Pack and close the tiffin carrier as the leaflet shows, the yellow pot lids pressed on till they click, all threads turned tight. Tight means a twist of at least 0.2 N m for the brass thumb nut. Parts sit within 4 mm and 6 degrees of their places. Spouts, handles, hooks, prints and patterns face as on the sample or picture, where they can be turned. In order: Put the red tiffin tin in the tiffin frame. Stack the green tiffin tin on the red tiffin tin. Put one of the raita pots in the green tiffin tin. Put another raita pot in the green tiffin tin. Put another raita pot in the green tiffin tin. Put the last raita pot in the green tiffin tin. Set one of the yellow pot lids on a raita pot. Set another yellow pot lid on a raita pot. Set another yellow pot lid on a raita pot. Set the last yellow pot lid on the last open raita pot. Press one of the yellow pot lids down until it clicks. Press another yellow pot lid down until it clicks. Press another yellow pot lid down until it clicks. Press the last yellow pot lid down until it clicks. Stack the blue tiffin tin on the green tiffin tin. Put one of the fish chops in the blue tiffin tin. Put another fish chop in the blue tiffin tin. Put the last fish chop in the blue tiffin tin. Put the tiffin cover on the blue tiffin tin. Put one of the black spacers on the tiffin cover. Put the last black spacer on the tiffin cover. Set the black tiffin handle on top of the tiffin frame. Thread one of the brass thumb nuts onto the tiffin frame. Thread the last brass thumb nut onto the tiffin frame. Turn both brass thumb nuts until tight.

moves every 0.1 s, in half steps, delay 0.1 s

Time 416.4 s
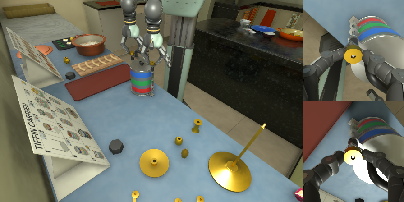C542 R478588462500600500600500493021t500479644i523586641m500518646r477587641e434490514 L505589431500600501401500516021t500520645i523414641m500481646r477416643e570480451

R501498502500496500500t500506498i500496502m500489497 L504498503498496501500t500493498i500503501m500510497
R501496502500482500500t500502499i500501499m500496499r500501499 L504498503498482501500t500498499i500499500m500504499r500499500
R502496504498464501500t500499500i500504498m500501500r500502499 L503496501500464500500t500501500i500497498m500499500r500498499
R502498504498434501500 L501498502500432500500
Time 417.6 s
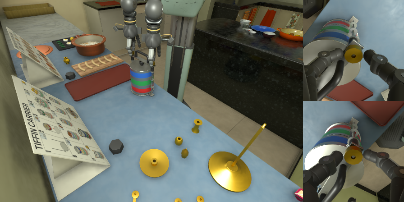C542 R477588462500600500509500600030t500475645i523588640m500523646r477588640e437483514 L505589432499600500490500401030t500524645i523413642m500477647r477414641e575493444

R501498502500480500500i500510492r500510492 L501496502500478500500i500491493r500489491
R501498502500496500500r500506495 Li500488490r500495496
Rr500504496 Lr500492493
hold
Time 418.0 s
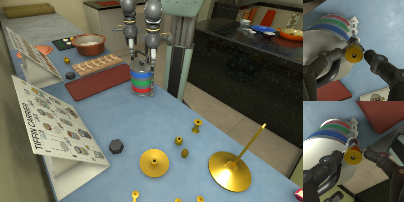C542 R477588462500600500491500600030t500475645i523596635m500523647r477599633e437482514 L505588432500600500509500400030t500525645i523404635m500477647r477404635e575493445

R504498503500502500500t500503500i500506494m500498500 Lt500498500i500495495m500502500r500495496
R504498503500504500500t500506500m500495500 L504498503500504500500t500495500m500505500
R504500503500508500500m500495500 L504500503500508500500
R503500501500518500500t500503499m500496499 L503500501500518500500t500495500m500505500
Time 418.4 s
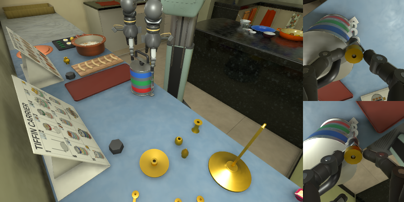C542 R477588462500600500493500600025t500478646i523597634m500521647r477598633e437482515 L505588432500600500506500400026t500523645i523401632m500479647r477398630e575493445

R503498501500534500500t500506497i500503497m500493497r500502498 L503498501500534500500t500497499i500497497m500504498e492488506
R504498503500564500500t500509496i500499500m500487495r500499501e500508496 L504498503500566500500t500494498i500499499m500510496r500503503
R502498504500590500500t500510497i500497503m500486495r500496503 L504498503501594502500t500492496i500502502m500515494r500506505
R502498504501602502500t500510497i500496503m500486495r500495504 L503498501501606502500i500505504m500514495r500506505
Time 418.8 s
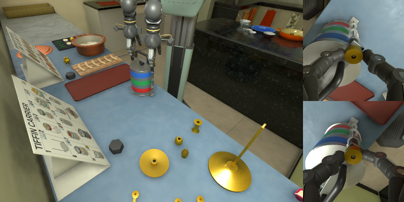C542 R478589462500600500529500596021t500479645i523595636m500519646r477597634e437483514 L505589432500600500469500405022t500521645i523403634m500481646r477399630e574490446

R504498503501604502500i500496503r500494504 L503498501500608500500t500491497i500505504m500514495r500506505
R504498503500606500500r500494504e496516497 L504496503500610500500i500505504r500506505
R502498504500606500500i500496503 L504496503501610502500i500504503r500506505e485470519
R502496504500606500500r500495503 L503496501501610502500i500503502r500506504
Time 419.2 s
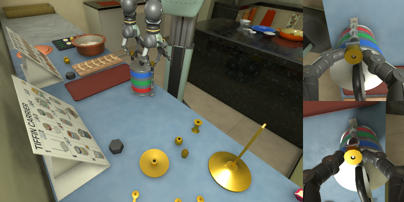C542 R478589462500600500589500546021t500479645i523591639m500518646r477590639e435487514 L505589432500600500409500458021t500521644i523408638m500482646r477406636e572484449

R504498503500598500500i500498501r500495503 L503496501501600502500e491490509
R504498503500562500500 L502496504499564503500
Rr500496502 Li500501501r500499499
L503496501500504500500
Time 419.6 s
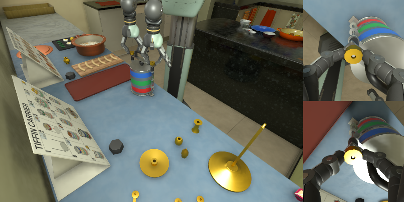C542 R477589461500600500600500491021t500479645i523586642m500518646r477585642e434490514 L505589432500600500401499516021t500520644i523411640m500482646r477415642e571480451

Rr500497501
Rr500497501
R504498503500498500500t500508498i500503498m500490497 L504496503500496500500t500493498m500511497r500496498
R504498503500482500500t500503499i500501499m500497499r500501500 L504496503500482500500t500498499m500504499r500498499
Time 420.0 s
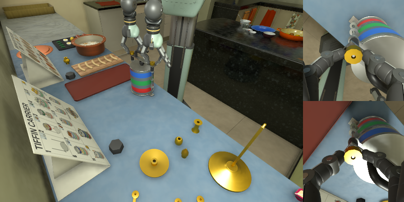C542 R477589461500600500600500491021t500479645i523584643m500518646r477581644e434490515 L505589431500600501401500516021t500520645i523412641m500482646r477416643e571480451

R504496503500462500500t500499500i500501500m500501500r500502499 L504498503498462501500t500501500m500499500r500499500
R504496503500434500500 L504498503498432501500
R504498503500408500500t500499500m500501500e511482494 L502498504500406500500t500501500
R503498501498398501500t500499500 L503498501500394500500t500501500m500500499r500501501
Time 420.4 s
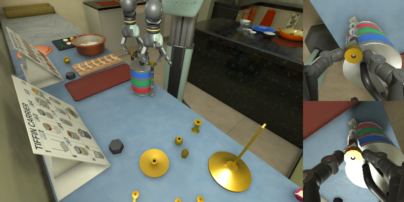C542 R477588462500600500596500529025t500478645i523584643m500520646r477582643e434490515 L505588432499600500403499477025t500522645i523413641m500479647r477415643e572482449

R502498499498396501500t500497500i500504498m500503500r500504498 L504500500500390500500t500503500i500496497m500498500r500498499
R503498501500394500500 L503500501500390500500r500497498
R503498501500394500500m500502500e513480495 L502500504499392498500t500502500m500498500
R503498501500394500500i500507495m500501500r500509495 L502498504499390498500i500494496r500493495
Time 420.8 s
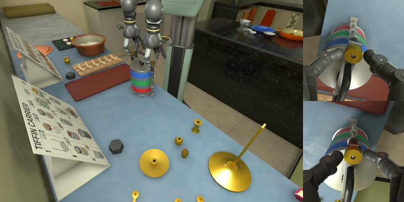C542 R478588462500600500546500589029t500475645i523587641m500522646r477586641e435486514 L505588431499600500451500413029t500524645i523412641m500478646r477414642e574489446

R502498504498402501500i500509493m500501500r500512492 L504498503500398500500i500492494r500488491e500518496
R502498504498438501500i500508495r500512492 L504498503500436500500i500493495r500490493
R503496501500478500500i500511491r500508493 L503498501500478500500i500490492r500486489
Rr500506494
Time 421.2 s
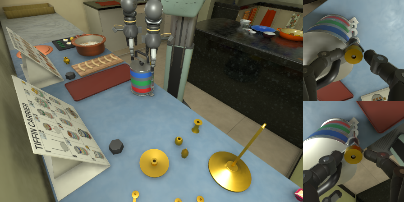C542 R478588462500600499491501600031t500474645i523592638m500523646r477597634e437482514 L505588432500600500508500400030t500525645i523408638m500477646r477409638e575493444

Ri500509493 Lm500499500
Rt500503499m500499500r500503497 Lt500498500i500494495m500501500r500493494
R502500504500504500500t500506499m500495500 L502498504500504500500t500495500m500504500
R502500504500508500500t500506500i500501499 L502498504500508500500
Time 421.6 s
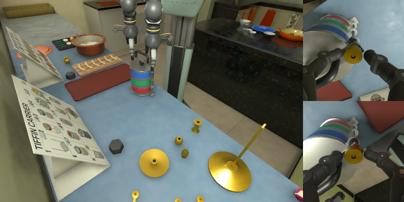C542 R477588461500600500491500600030t500475645i523602630m500523646r477601630e437482514 L505589431500600500508500400029t500524645i523400632m500477646r477400632e575493444

R502500504500518500500 L502498504498518501500t500495500i500498498m500504500r500498498
R501498502500534500500t500501500 L502498504498534501500t500499500m500501500
R501498502500562500500t500504498i500497502m500493497r500499501 L504498503500564500500t500496498i500501501m500506498r500501501
R502498504500588500500t500508496i500494505m500488495r500496503e499516494 L502498504502594499500t500492497i500503503m500511496r500503503
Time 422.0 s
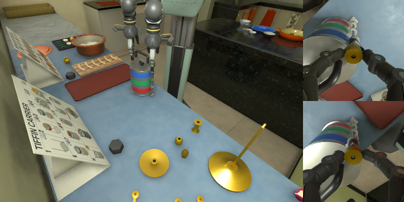C542 R477588462500600500512500599024t500478645i523602629m500520647r477602629e437483515 L505589431500600499487499401024t500522645i523399631m500480646r477399631e575492445

R502498504501600502500t500509497i500494505m500487495r500494505 L501498502500606500500t500490496i500506505m500513495r500506505
R503498501501602502500t500510497i500494505m500487496r500494505 L501498502501608502500t500490497i500508506m500513496r500508506e488470516
R503498501498602501500i500494505r500494505 L502496504501610502500i500507505r500507505
R502496504498602501500i500493505r500493505e495516498 L502496504500610500500i500507505r500507505
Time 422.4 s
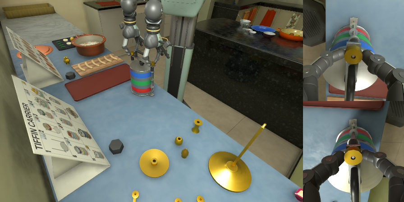C542 R477589462500600500576500565021t500479645i523595635m500518646r477597634e435486514 L505589431500600500420500440022t500520644i523405636m500481646r477405636e573486447

R502496504500602500500i500493504r500493504 L502496504500608500500i500507504r500507504
R502498504500596500500i500493504r500493504 L502496504501602502500i500507504r500507504e491490509
R502498504500560500500i500493504r500493504 L504498503501564502500
Ri500493504m500486495 Li500506503m500514495r500506503
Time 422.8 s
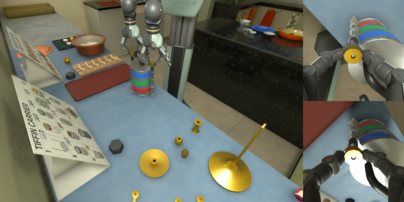C542 R477589462500600500600500499021t500479645i523587640m500519646r477589639e434490514 L505589432500600501401500512022t500520645i523414641m500481646r477414641e571481451

Ri500493504r500495503 Li500506503r500506503
Ri500494503r500495503
R504498503500498500500t500507498i500497501m500490497r500497502 L504496503500498500500t500493498m500511497
R504498503500484500500t500502499i500501499m500496499r500501500 L504496503500484500500t500498499i500499499m500504499r500499499
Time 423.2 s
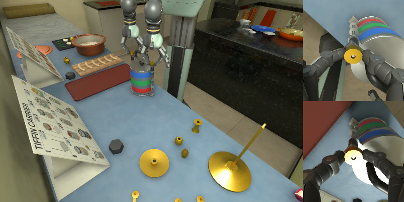C542 R477589462500600500600500496021t500479645i523580644m500519646r477583642e433491515 L505589432500600501401500516021t500520645i523419644m500481646r477419644e571481451

R502498504500462500500t500499500i500504498m500501500r500503498 L502498504500462500500t500501500i500497498m500499500r500497498
R502498504500432500500e511486494 L501498502498430501500
R503498501498408501500t500499500m500501500 L503498501498404501500t500501500i500498499m500499500r500498499
R504496498498400501500t500499500m500501500 L504498503500394500500t500501500
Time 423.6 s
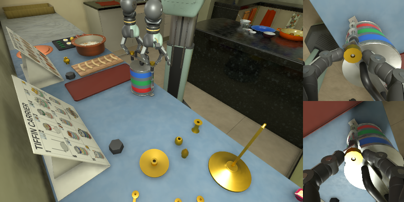C542 R477589462500600500594500533024t500478645i523583643m500520647r477585641e434489515 L505589432499600500403499477025t500521645i523417642m500479647r477417642e572483449

R503498501500398500500t500497500m500502500e512480496 L503498501500392500500t500503500m500498500
R503498501500396500500 L503500501499390498500
R503498501500396500500 L504500503499390498500m500499500
R503498501498396501500t500499500i500509494m500501500r500508496 L504498503500390500500i500492495m500499500r500492495e501524493
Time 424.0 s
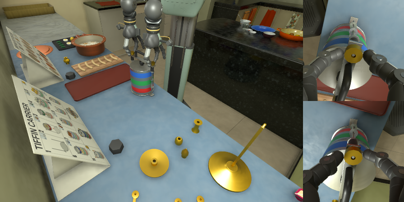C542 R477589462500600500544500590029t500476645i523583643m500522647r477585641e436485515 L505589432500600500451500413029t500524645i523417642m500477647r477417642e574490446

R504498503498402501500i500513492m500501500r500512493 L503498501500398500500t500501500i500486492r500486492e497508499
R502498504500440500500i500515490r500513492 L503498501500438500500i500485490r500485490
Ri500512492m500501500r500510493 Li500488492r500489492
R501498502500498500500i500508494r500506495 Lr500495495
